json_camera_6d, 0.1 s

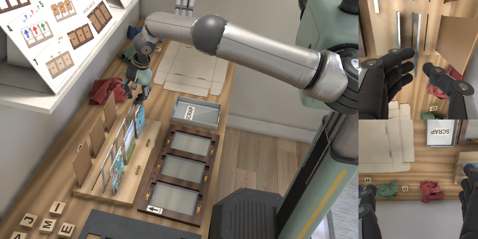R 24 -410 1256, -7 73 68, -15 67 -73, 126, tips 0 -75 145, 23 74 147, 0 74 147, -23 74 147. L -168 -86 1225, -24 69 68, -95 -31 -2, 13, tips 0 16 145, 23 -14 147, 0 -14 147, -23 -15 147. Base. Camera 963, 8 -73 -68
{"right": {"position": [0.024, -0.410, 1.256], "rotation": [0.985, 0.159, -0.062, -0.153, 0.667, -0.729], "gripper": 0.126, "thumb": [0.000, -0.075, 0.145], "index": [0.023, 0.074, 0.147], "middle": [0.000, 0.074, 0.147], "ring": [-0.023, 0.074, 0.147]}, "left": {"position": [-0.168, -0.086, 1.225], "rotation": [-0.199, 0.655, -0.729, -0.950, -0.312, -0.022], "gripper": 0.013, "thumb": [0.000, 0.016, 0.145], "index": [0.023, -0.014, 0.147], "middle": [0.000, -0.014, 0.147], "ring": [-0.023, -0.015, 0.147]}, "base": [0.000, 0.000, 0.000]}

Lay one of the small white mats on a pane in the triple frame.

{"right": {"position": [0.024, -0.410, 1.255], "rotation": [0.985, 0.159, -0.061, -0.153, 0.668, -0.728], "gripper": 0.126, "thumb": [0.000, -0.075, 0.145], "index": [0.023, 0.074, 0.147], "middle": [0.000, 0.074, 0.147], "ring": [-0.023, 0.074, 0.147]}, "left": {"position": [-0.169, -0.076, 1.234], "rotation": [-0.197, 0.656, -0.729, -0.950, -0.312, -0.023], "gripper": 0.013, "thumb": [0.000, 0.016, 0.145], "index": [0.023, -0.014, 0.146], "middle": [0.000, -0.014, 0.147], "ring": [-0.023, -0.015, 0.147]}, "base": [0.000, 0.000, 0.000]}
